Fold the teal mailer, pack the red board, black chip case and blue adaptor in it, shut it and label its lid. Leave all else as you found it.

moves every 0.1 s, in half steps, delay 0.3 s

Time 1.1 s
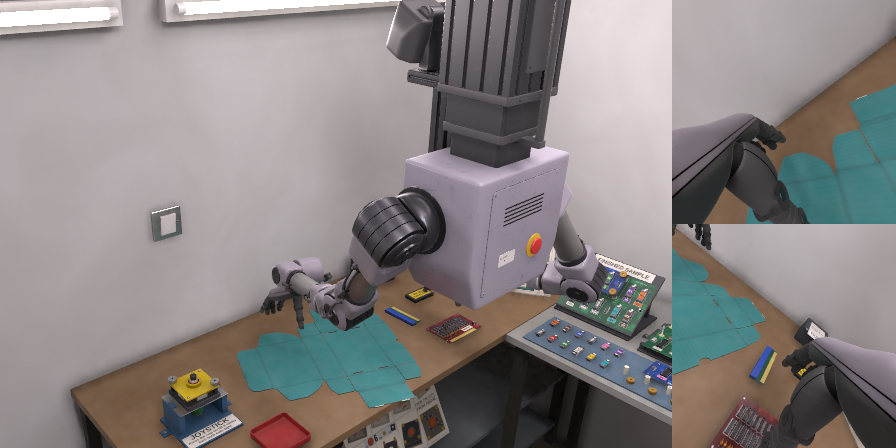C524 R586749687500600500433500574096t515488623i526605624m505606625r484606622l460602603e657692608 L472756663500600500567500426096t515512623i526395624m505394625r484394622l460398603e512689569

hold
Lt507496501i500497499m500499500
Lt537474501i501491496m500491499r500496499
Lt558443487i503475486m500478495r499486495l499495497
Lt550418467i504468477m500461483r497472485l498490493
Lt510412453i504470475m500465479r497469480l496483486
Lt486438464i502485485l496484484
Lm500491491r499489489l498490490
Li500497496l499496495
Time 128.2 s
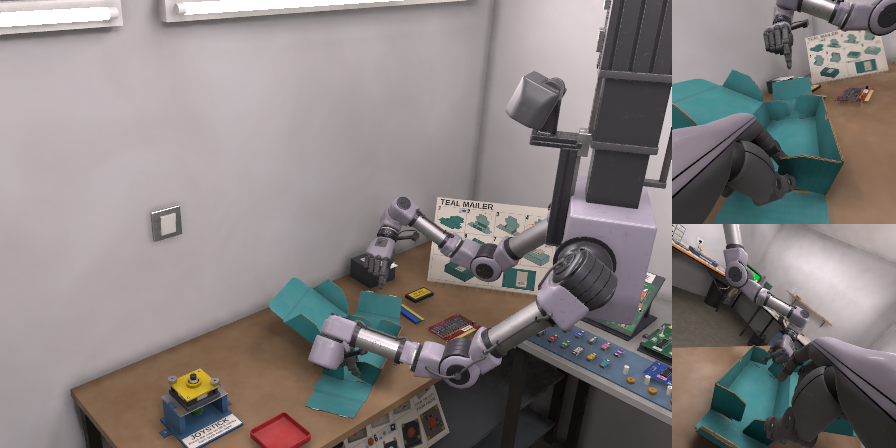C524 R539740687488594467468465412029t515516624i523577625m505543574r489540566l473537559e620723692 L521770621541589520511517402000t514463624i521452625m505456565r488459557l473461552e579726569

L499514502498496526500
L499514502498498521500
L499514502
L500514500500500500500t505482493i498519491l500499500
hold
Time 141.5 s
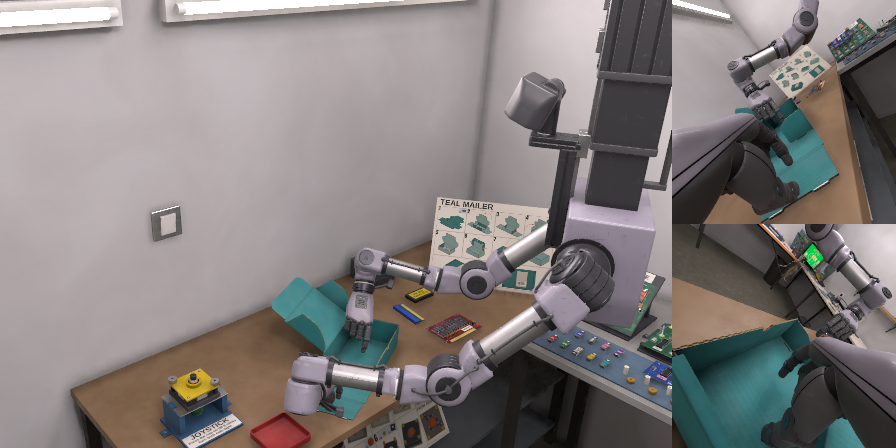C524 R524770656486599498498497400040t515509625i524584626m505544574r489540566l473538559e603718655 L505770588513592538470540414011t515471624i522436625m505457574r489460566l473462560e566720544

hold
R500500500
hold
hold
hold
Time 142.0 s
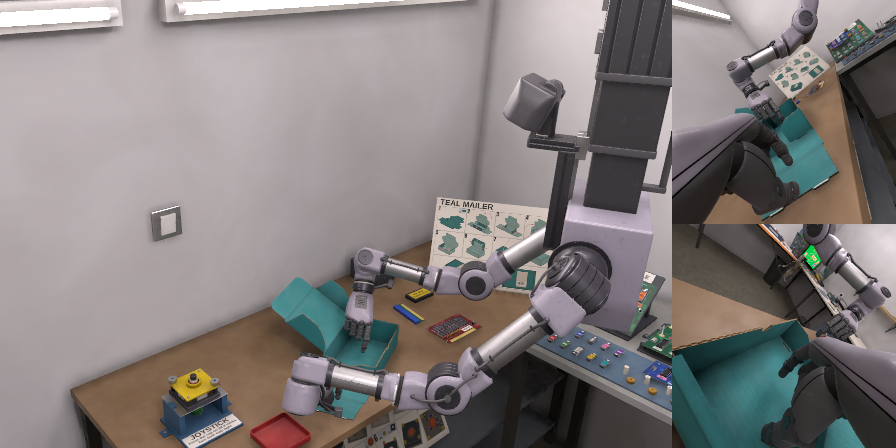C524 R524770655486599498498497400040t515509625i524584626m505544574r489540566l473538559e602718653 L505770587513592538469540414011t515471624i522436625m505457574r489460566l473462560e566722540

R501518498 L500510500
R501536498 L500522500
R504538497 L503524499
R503530499 L500518500
R505530498 L498512499
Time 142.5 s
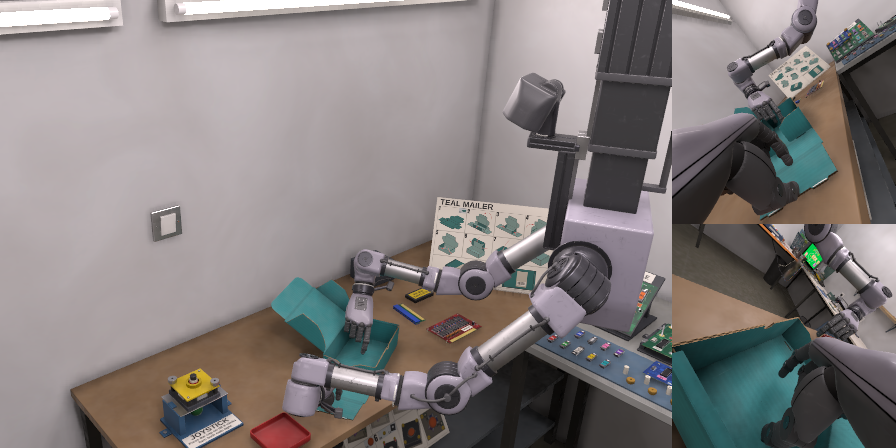C524 R524773655486599498498497400040t515509625i524584626m505544574r489540566l473538559e602718653 L505772587513591538469540414011t515471624i522436625m505457574r489460566l473462560e566722541

R509532496 L499508502
R512534495 L507506508
Rt499499500 L511502517
Rt499499500 L511500517
R511534497 L507498513
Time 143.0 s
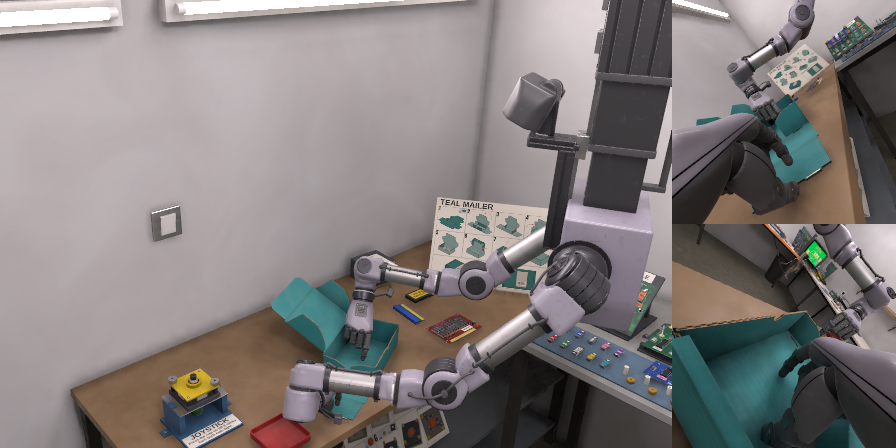C524 R524777655485599499498498400040t516509624i524584625m505544574r489540566l473538559e602718653 L505775588513591538469540414011t515471624i522436625m505457574r489460566l473462560e565721542

Ri500501501 L506494506t500498500
L507488504t499496500
L505480503t499494500
L504474505t500492499
Ri500502500 L506470510t500491499
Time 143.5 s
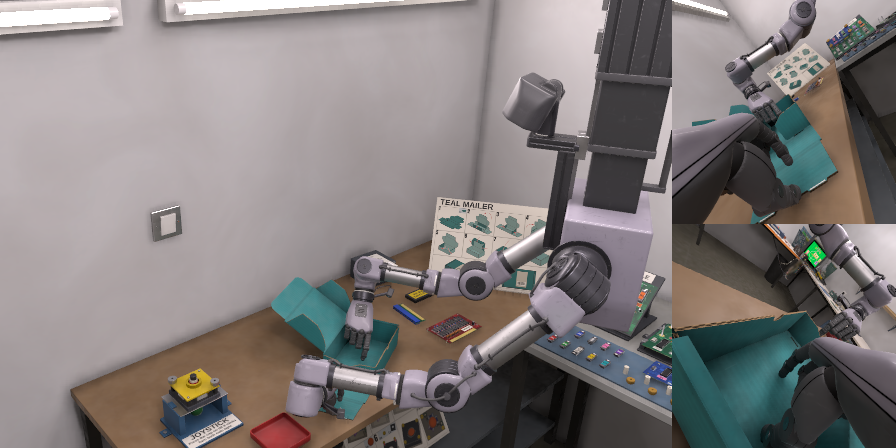C524 R524777655486599498498498400041t515508624i524584625m505544574r489540566l473538559e602718653 L506775591513592538469540414015t515476625i522436625m505457574r489460566l473462560e567723544

Ri500503500 L509468514t500490498
Rt498500501 L510470519t500489498
L513472523t500488497
Ri500503501 L515474528t501487497
R511534497498500499500t498500501 L515478531t501487497
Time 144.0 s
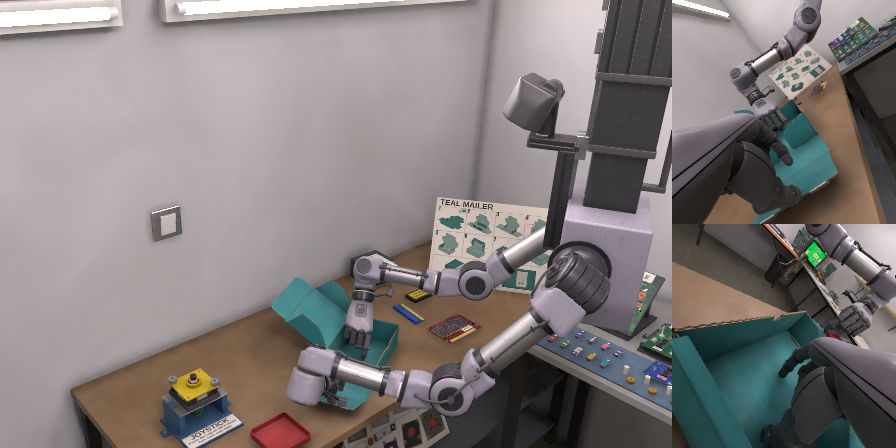C524 R524777655486599498498498400041t515508624i524584625m505544574r489540566l473538559e602718653 L507767593513592537469539413016t515476625i522436625m505457574r489460566l473462560e569725542

Ri500504501 L515486528t501488497
L513494523
R511536497t499498500i500501500
Rt500503500i500495500m500500499r500500499 L504502497t500502501
Rt500508499i499487499m500500497r500500497l500500498 L494500469t500507502
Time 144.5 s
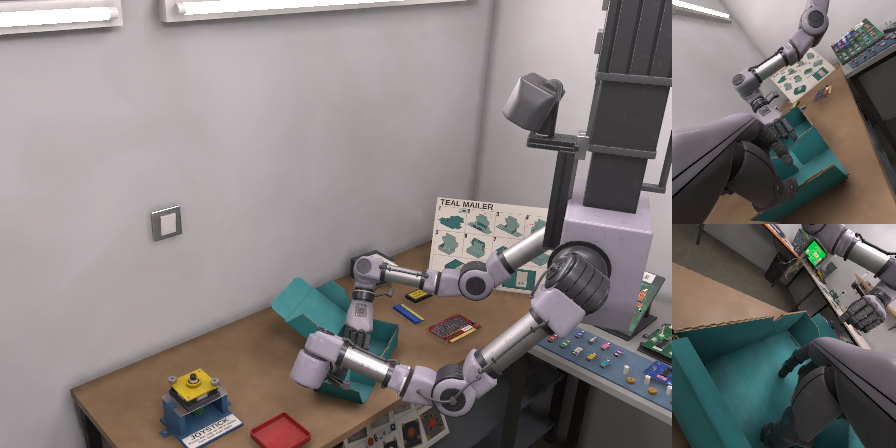C524 R524777655486599499497498400040t515508625i524584626m505544574r489540566l473538559e602718653 L509761599513592537469539413007t516467623i522436625m505457574r489460566l473462560e571727544

Rt501514499i499484498 L483502446t500508502
Rt500511499i499488499m500500497r500500497l500500497 L482514441503500499500
Rt500509500i499492500m500500497r500500497 L484528449505500498500
Rt500507500i500496500m500500497l500500498 L488542462506500497500
Rt500505501i500498501m500500497r500500497l500500498 L494550477506500497500
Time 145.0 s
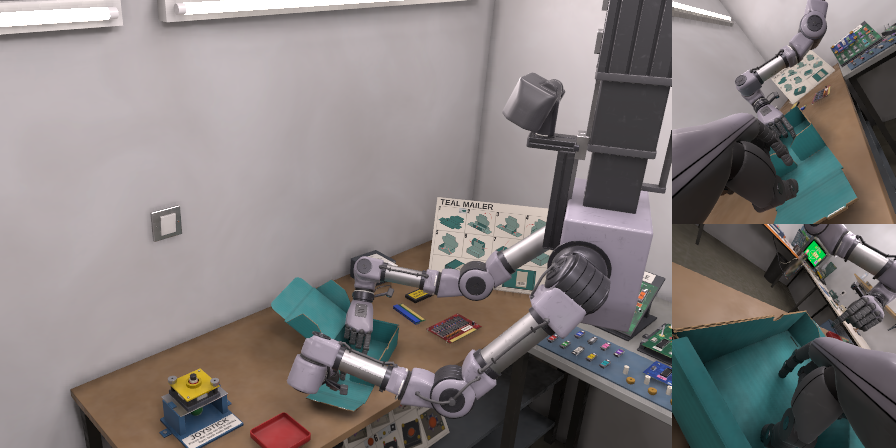C524 R524777655486599499497498400039t515508624i524582625m505544571r489540563l473538557e602718653 L507761593513591538469541414008t515469624i522436625m505457574r489460566l473462560e569726542

Rt500504501i500499501m500500497r500501498l500501498 L500550491505500498500
Rt500503501i500500501m500500499r500501500l500501499 L504544500503500499500
Rt499502500m500500502r500500502l500501501 L504526502
Ri500501500m500500503r500500503l500500502 L503508499500500500500
Rt499501500m500500503l500499502
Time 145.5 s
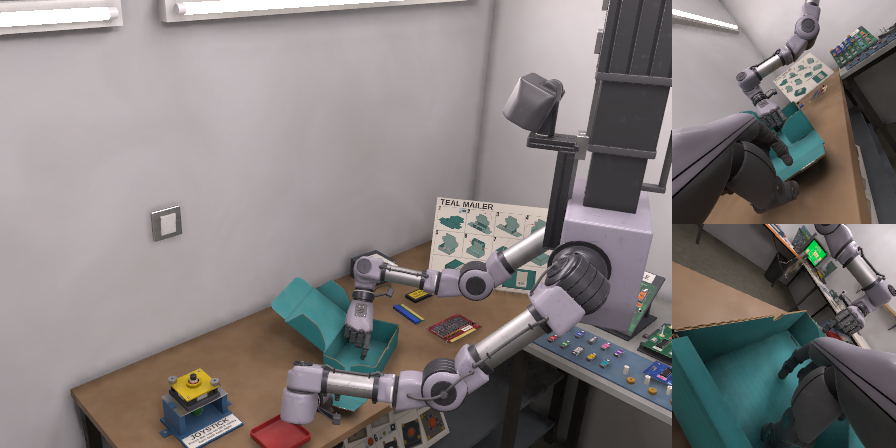C524 R524777655486599499497498400039t516509624i524581625m505544567r488541559l473538554e602718653 L504772587516588544470547417010t515471624i522436625m505457574r489460566l473462560e564720540

Ri500502500m500500503r500500502l500499502 L505502496
Rr500500502
Rt499500500l500500502
Rm500500501 L505502496
Rr500499501 L507502495
Ri500502501m500500501
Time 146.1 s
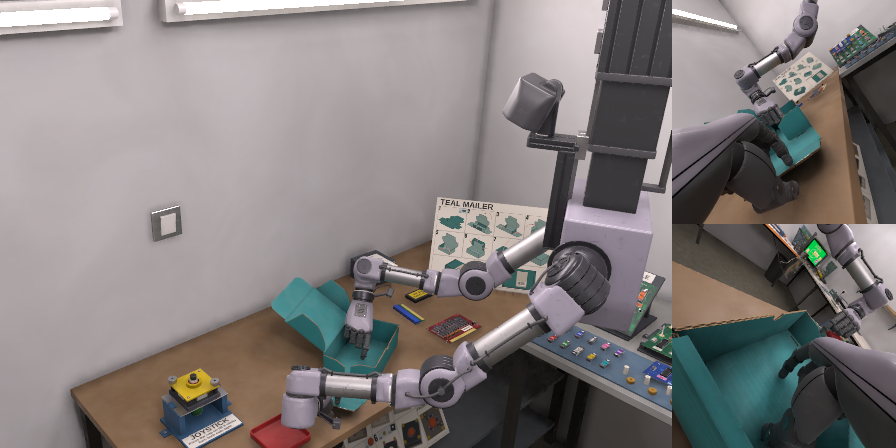C524 R524777655486599499497499400039t516509624i524582625m505544572r489541563l473538557e602718653 L505774587515588544470547417010t515471624i522436625m505457574r489460566l473462560e563719542

hold
hold
L507502508
L511504517
L515504524
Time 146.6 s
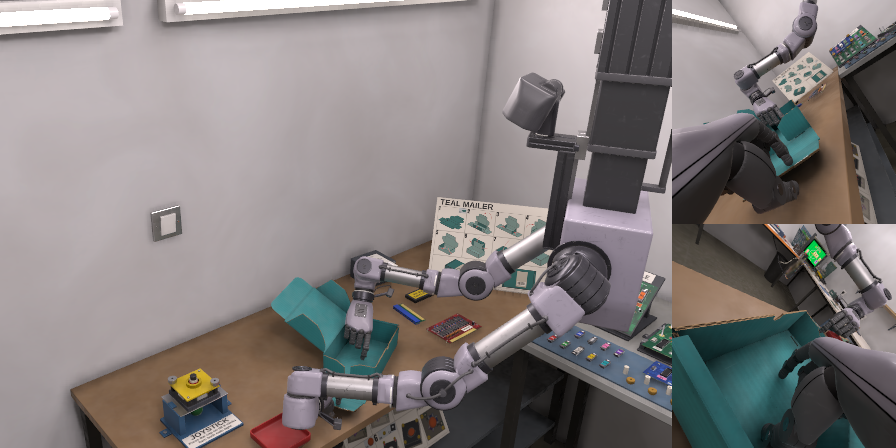C524 R524777655486599499497498400039t516508624i524582625m505544573r489540565l473538558e602718653 L505774587516588544470547417010t515471624i522436625m505457574r489460566l473462560e563720541

L515500526
L515494528
Rr500500501 L515488528
L513480523
L512472520
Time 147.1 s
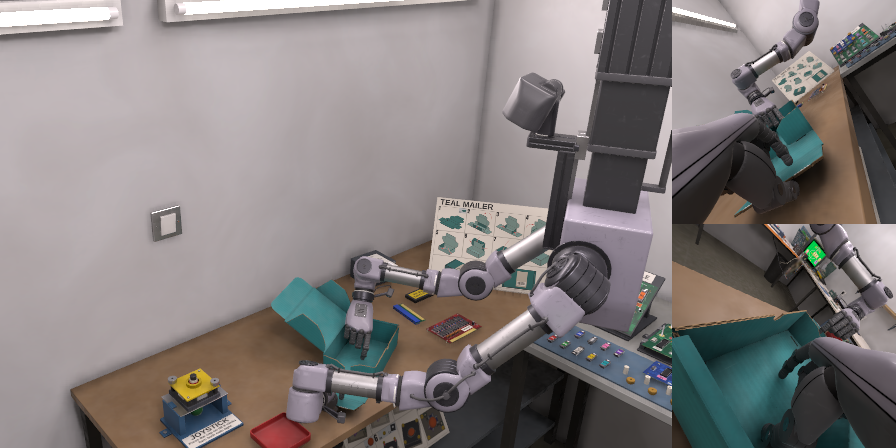C524 R524777655486599498497498400039t516508623i524582625m505544573r489540565l473538558e602718653 L507774593516588544470547417010t515471624i522436625m505457574r489460566l473462560e566723543

L513464518t499500500
L514456521
L515452526t500498500
L517452532
L520454540
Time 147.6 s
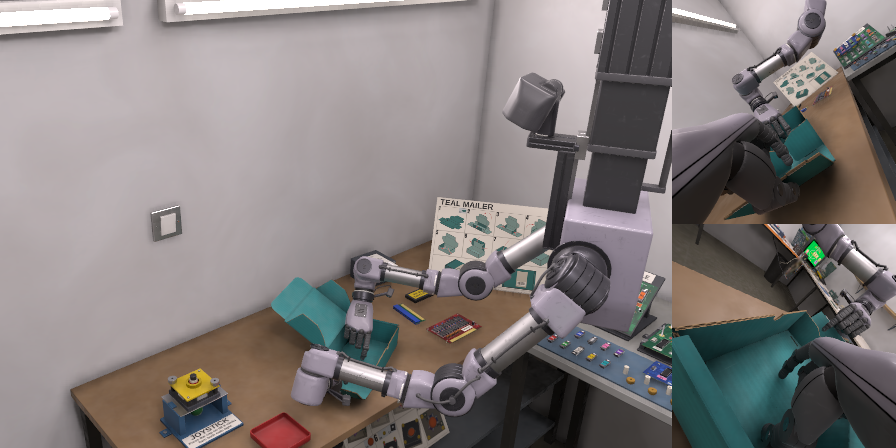C524 R524777655486599498497498400039t516508623i524582625m505544573r489540565l473538558e602718653 L510766600515589544470546417012t515473625i522436625m505457574r489460566l473462560e570727544

L522460548t501496499
L524468553t501496499
L525474556t501496499
L526484557t500496499
L525492552
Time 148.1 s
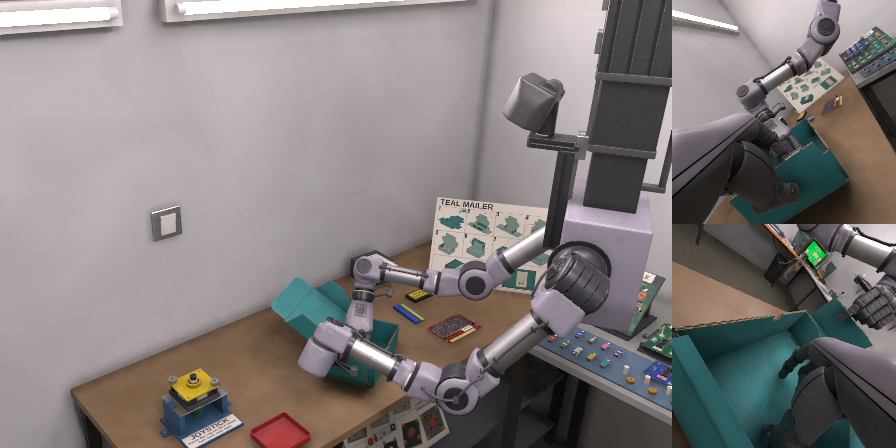C524 R524777655486599498497498400039t516508623i524582625m505544573r489540565l473538558e602718653 L515754611515589544470547417012t515473625i522436625m505457574r489460566l473462560e574729549

L517498532t500497500
hold
hold
Lt500499500
L501502494t500502500i500499500
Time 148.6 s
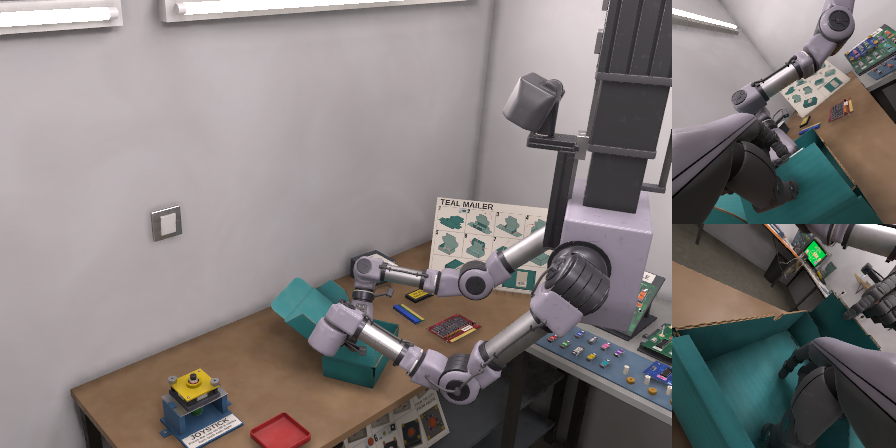C524 R524777655486599498497498400039t516509623i524582625m505544573r489540565l473538558e602718653 L520750624516588544470547417009t515470624i522436625m505457574r489460566l473462560e578731559

L495494475498500499500t500506500i500495500
L487484457496500500500t501511500i501492500
L482470448495500502500t501515499i501490500
L483460446492500502500t501514499i501492500
L481460442488500505500t500508499
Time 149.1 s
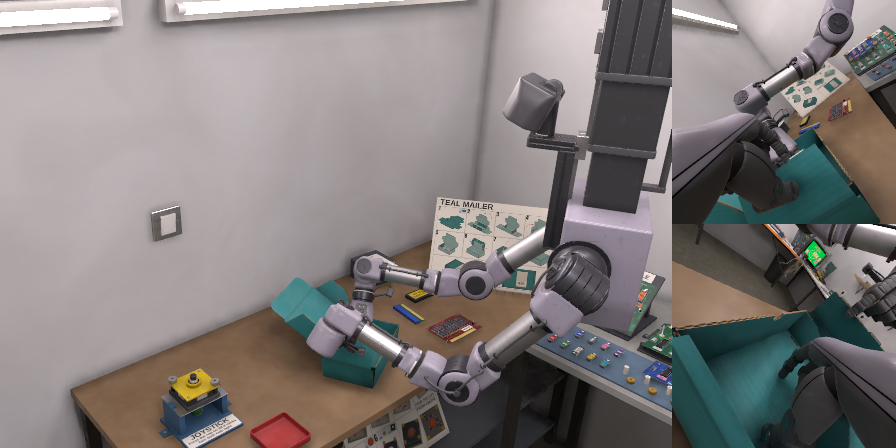C524 R524777655486599498497498400039t516509623i524582625m505544573r489540565l473538558e602718653 L518749620516589543470546416014t515473624i522433625m505457574r489460566l473462560e577731558

L483468443486500506500t499500500
L490484463489500503500t499497501
L499496488496500500500
hold
L504502497t500499500
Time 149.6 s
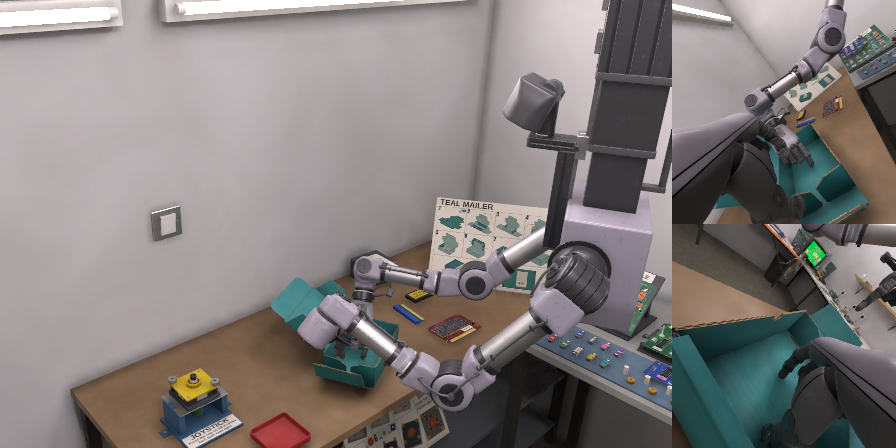C524 R524777655486599498497498400039t516508623i524582625m505544573r489540565l473538558e602718653 L512740606511593535469536412032t515487624i523424625m505457574r489460566l473462560e571727549

L499504493t500499500
L489514469495500502500
L479528446489500503500
L474536434489500503500
L473542436489500503500
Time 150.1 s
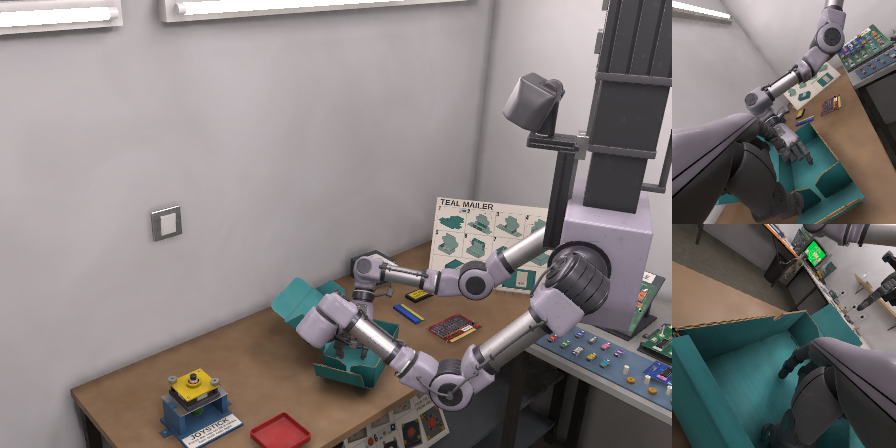C524 R524777655486599498497498400039t516509623i524582625m505544573r489540565l473538558e602718653 L512740604512594533469535412029t515484624i523423625m505457574r489460566l473462560e570726548

L479550446488500505500
L484558458488500505500
L493562478
L504552502
L515530526500500500500
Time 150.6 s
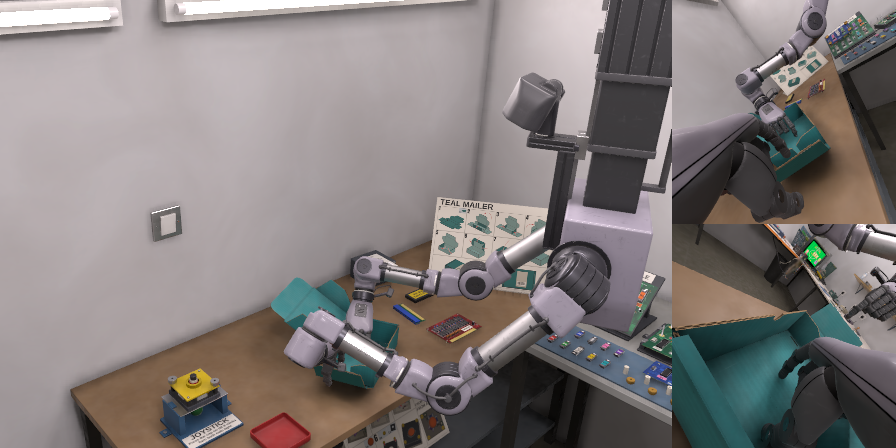C524 R524777655486599498497498400039t516508623i524582625m505544573r489540565l473538558e602718653 L504750590508597524468526409029t515484624i523423625m505457574r489460566l473462560e567724542

L522506543503500499500
L523490551505500498500
L524480549506500497500
L522476548506500497500
L524478549508500498500
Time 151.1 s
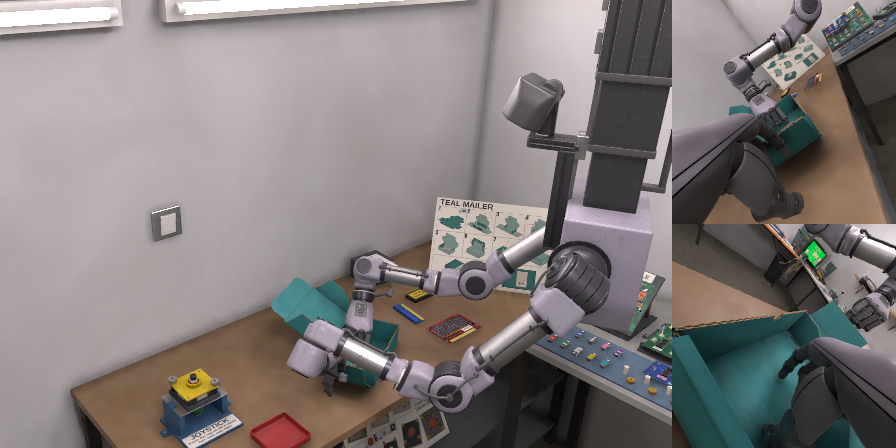C524 R524777655486599498497498400039t516508623i524582625m505544573r489540565l473538558e602718653 L506759594508597523467525409029t515484624i523424625m505457574r489460566l473462560e569725545

L524484549508500498500
L524492549506500497500
L523500551506500497500
L523506551
L523516551
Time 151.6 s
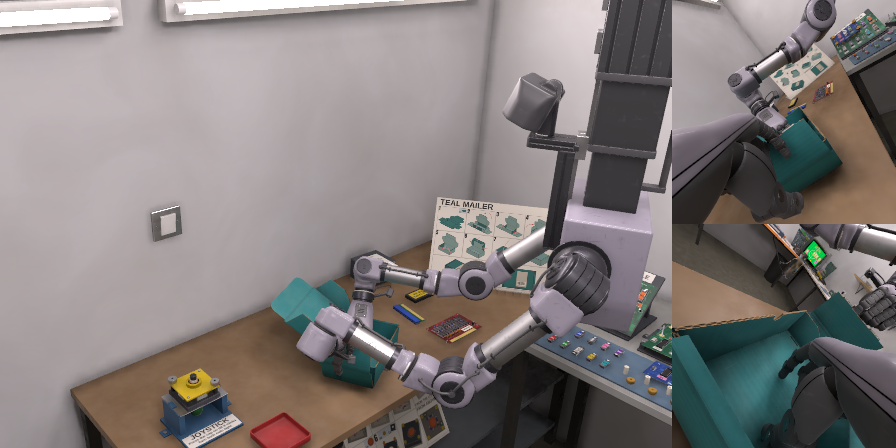C524 R524777655486599498497498400039t516508623i524582625m505544573r489540565l473538558e602718653 L512754608510595530468531411029t515484624i523424625m505457574r489460566l473462560e572728553

L522524548497500501500
L521538538i500498501
L517546527i500496501
L516536508
L514516494503500499500
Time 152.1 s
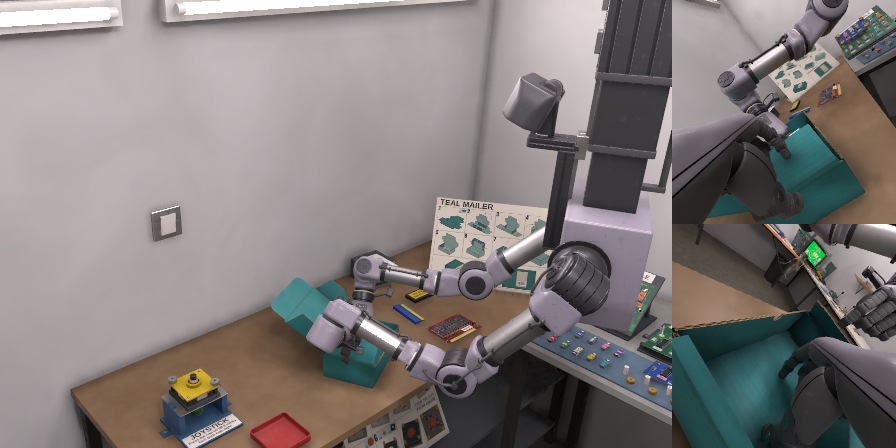C524 R524777655486599498497498400039t516508623i524582625m505544573r489540565l473538558e602718653 L516756621511594531468533411028t515484624i523426625m505457574r489460566l473462560e577729563

L509506491
hold
L505504496i500501500
Li500502500
L505504496497500501500t501497500
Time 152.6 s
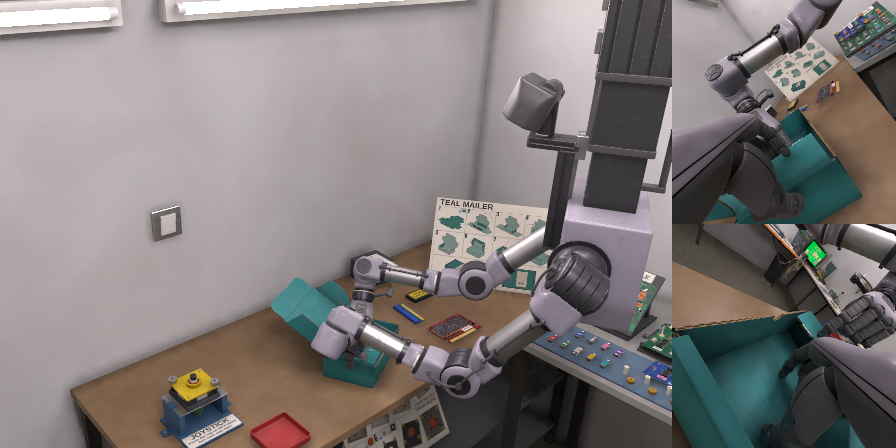C524 R524777655486599498497498400039t516509623i524582625m505544573r489540565l473538558e602718653 L519762624511594532468534412031t515484624i523421626m505457574r489460566l473462560e580731565

L505510496489500503500t500494500i499506500
L504516497481500506500t500491500i499510500
L504516497478500507500t500501500i499513499
L505514496481500506500t501499500i500504499
L503512495486500506500t501493498i500506498m500500499r500500499l500500499
L501512494488500505500t501490498i500502499m500500497r500500498l500500498
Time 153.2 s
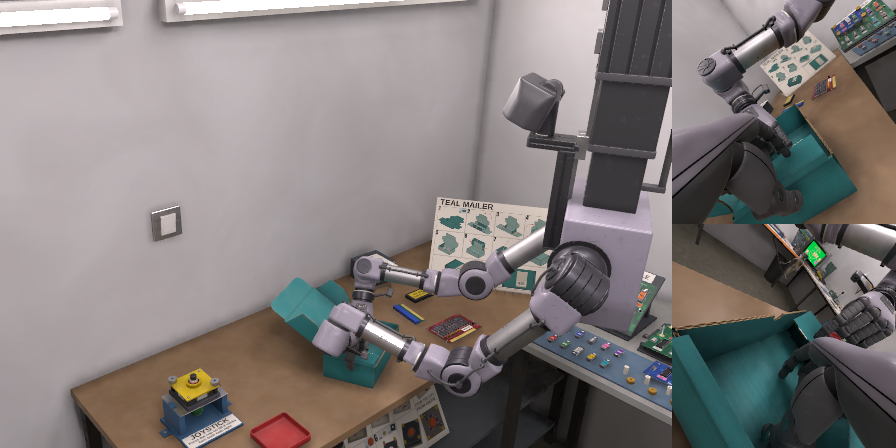C524 R524777655486599498497498400039t516509623i524582625m505544573r489540565l473538558e602718653 L519764624509596526468527409026t515480625i523423626m505457574r489460566l473462560e581731567

L502510492492500502500t500490498i500505499r500500497l500500497
L502506492t500494499m500500497
L502506492i500506499r500499498
L502506492t500495500i500507499m500500498r500499498l500499499
L503506490503500499500t500495500i500508499m500500498r500499498l500499498
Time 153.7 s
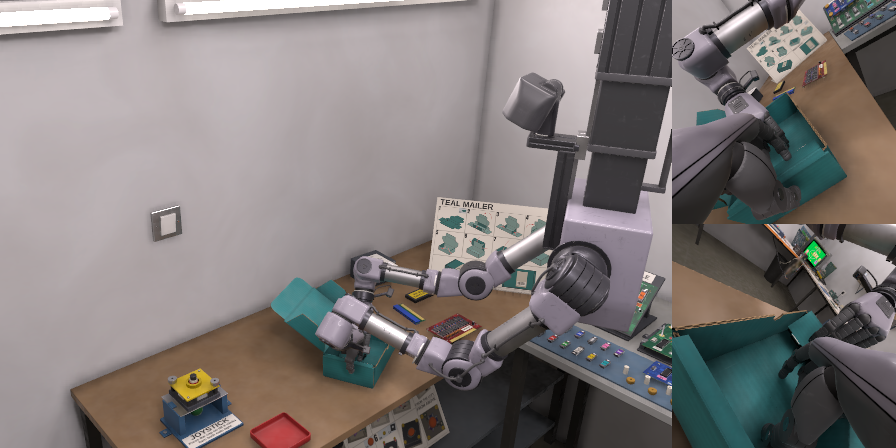C524 R524777655486599498497498400039t516509623i524582625m505544573r489540565l473538558e602718653 L519767623504599513467514407019t515476623i523429625m505457572r489460564l473462558e582730572

L501506489505500498500t500497500i500506499
L501506489i500507499
L501506489503500499500t500499500
L501504489501500498500m500500501l500500501
Lr500500501
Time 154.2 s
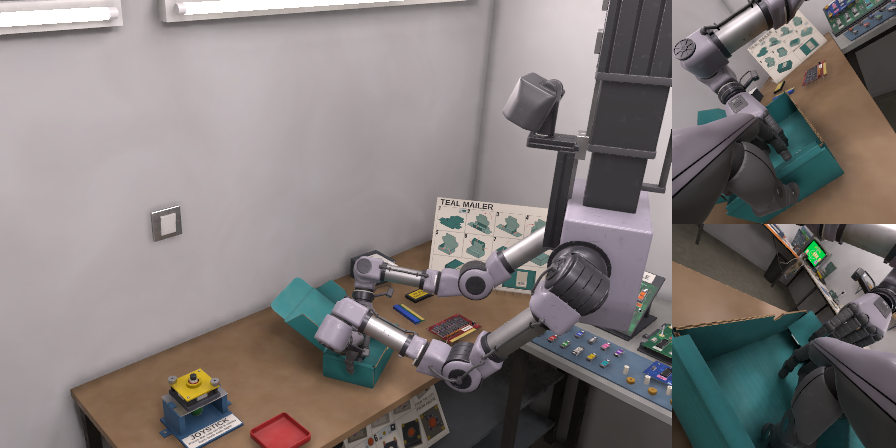C524 R524777655486599498497498400039t516509623i524582625m505544573r489540565l473538558e602718653 L518767622505599515467516407015t515473624i523429626m505457569r488459561l473461555e581730570

hold
hold
L501506494503500499500
L500506496505500498500
L500504496
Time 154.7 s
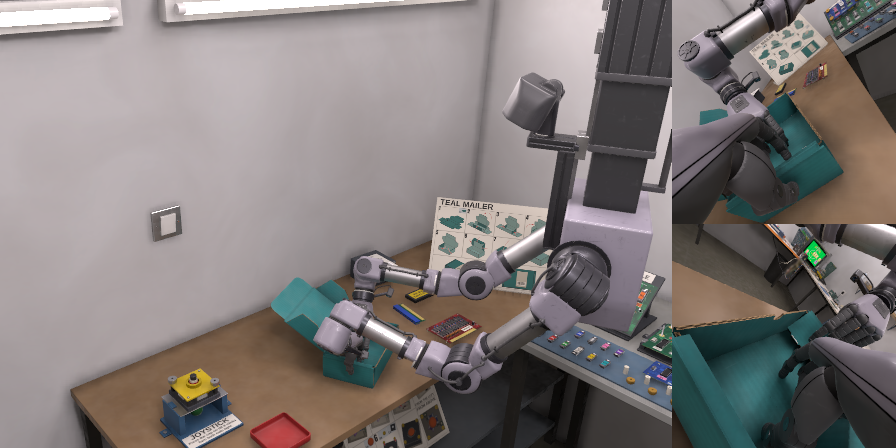C524 R524777655486599498497498400039t516509623i524582625m505544573r489540565l473538558e602718653 L518767621506598517467518407015t515472624i523428626m505457569r489459562l473461556e581730569

Lm500500501
L500504496500500500500l500501501
Lt500499499
hold
hold
hold
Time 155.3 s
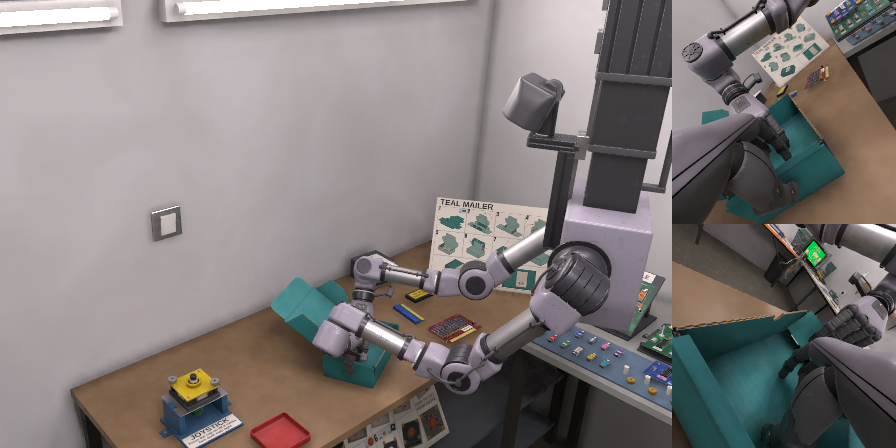C524 R524777655486599498497498400039t516509623i524582625m505544573r489540565l473538558e602718653 L518768621507598519467521408015t515472624i523429626m505457570r489459562l473461556e580730568

L500504491514500496500
L498506490525500491500
L499508488528500490500t500496500i499507499
L499510488524500493500
L503518490511500497500
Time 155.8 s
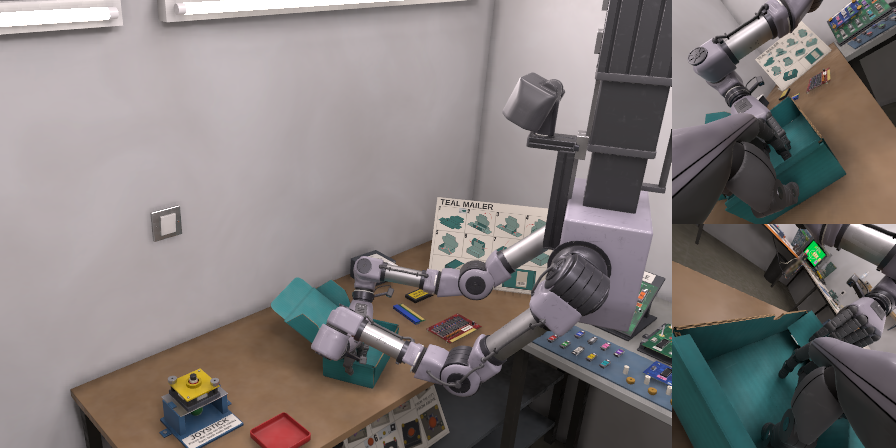C524 R524777655486599498497498400039t516509623i524582625m505544573r489540565l473538558e602718653 L518768621509596526468528410015t515472623i523430626m505457570r489459562l473462557e580731566

L508524493493498501500
L511530497479498505500t500498500i499508498
L513534498471500507500
L514536496468500508500
L514536494469500506500t500497500i499507499
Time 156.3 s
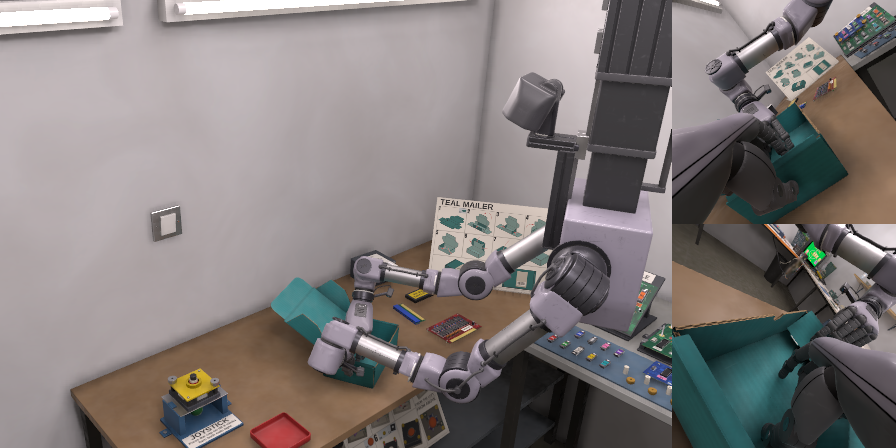C524 R524777655486599498497498400039t516509623i524582625m505544573r489540565l473538558e602718653 L518769621511593535469536412013t515470623i523430626m505455567r489459562l473462557e578731561

L514538494472500506500t501495499i500507499
L515538492477500501500t501494498i500508498m500501506l500500499
L515536490485500499500t501492498i499508498
Lt501491498i499508498m500501507r500500499l500499499
Lt501490498i499508498m500502506l500499499
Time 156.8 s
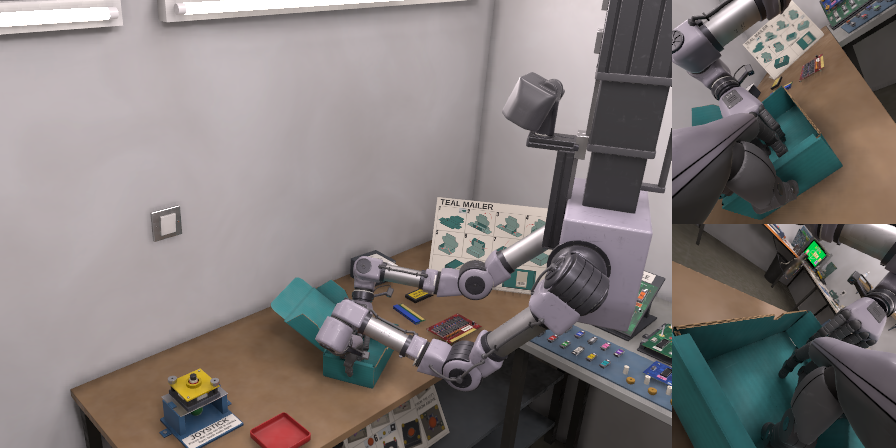C524 R524777655486599499497498400039t516509623i524583625m505544573r489540565l473538558e602718653 L518770622501599511466511407009t515470624i522437624m505455562r489459562l473462557e582730571

Lt501488497i499508497
L512528486503500495500t501491498i500506498m500500503
L509516487515500490500t501497499i500502499m500500502
L506504485524500485500t500501500i500499500m500500501
L503492486519498490500
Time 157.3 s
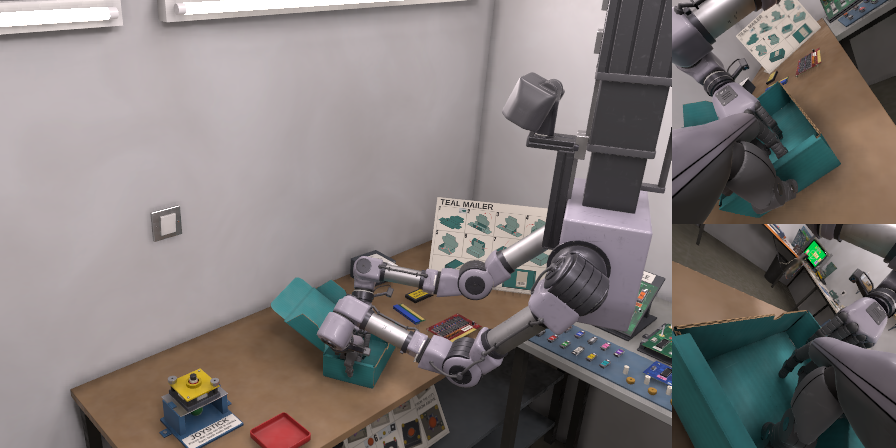C524 R524777656486599499497498400039t516510623i524583625m505544573r489540565l473538558e602718653 L518771622500600507466507406006t515469623i521442624m505454562r488459561l473461555e583730574

L500484491i500499500m500501500
L500486496t500501500
L500492496t500502500i500501499
hold
Li500503499
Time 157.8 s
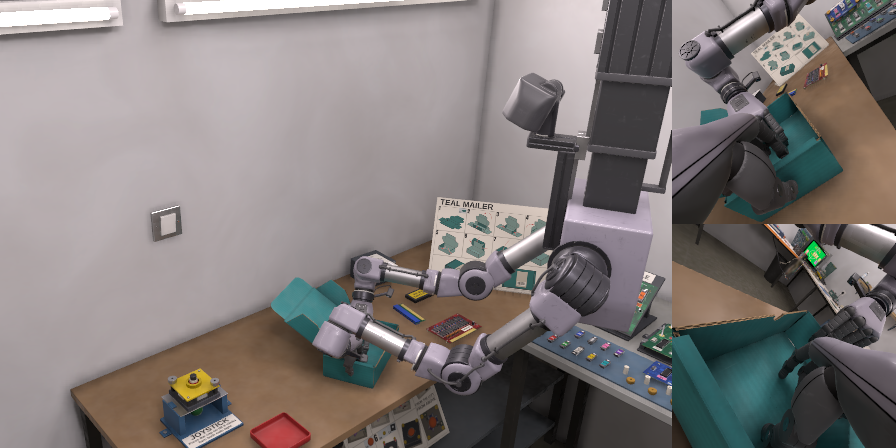C524 R524777655486599498497498400039t516509623i524582625m505544573r489540565l473538558e602718653 L518768621506598519467520408010t515470623i522437625m505454563r488459561l473461555e581731568

hold
Li499505499
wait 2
L504504497t500499501i500497501m500503511r500501505l500501505
L504506497t500498501
Lt500497501
Lt500496500
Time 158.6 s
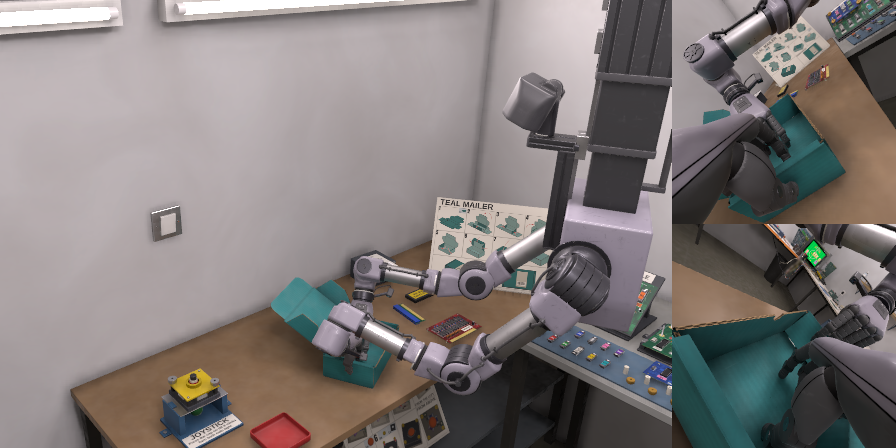C524 R524777655486599498497498400039t516509623i524582625m505544573r489540565l473538558e602718653 L518767621507598520468521408012t515472623i522436625m505454564r488459561l473461555e580730568

Lt501500500i500501500
Lt501490497i499512497m500500499r500500499l500500499
Lt502479492i498522492m500500497r500500497l500500497
Lt503471488i498529488
L504502497i498521490m500500497r500500497
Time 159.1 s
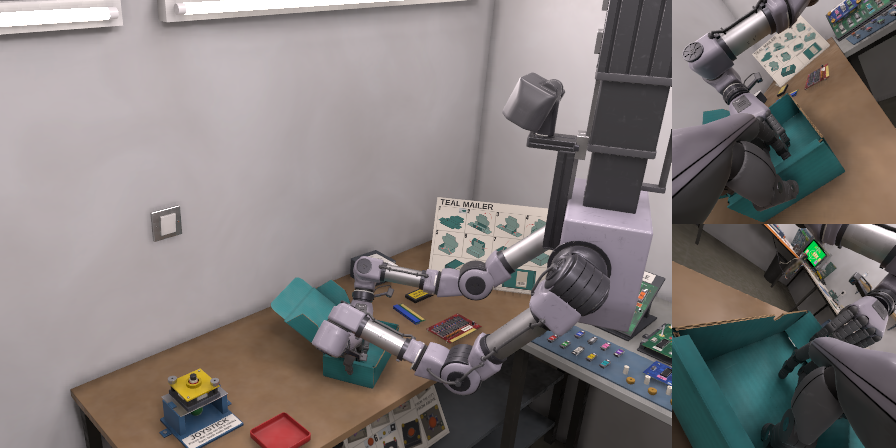C524 R524777655486599498497498400039t516509623i524582625m505544573r489540565l473538558e602718653 L518768621506598519468520408011t515470625i522432626m505457574r489460566l473462560e580730568

Lt504475489i499516493m500500497r500500497l500500498
Lm500500497l500500498
Lm500500497r500500497l500500498
Li499517492m500500497l500500498
L504506500500502500500m500500497r500499497l500499498
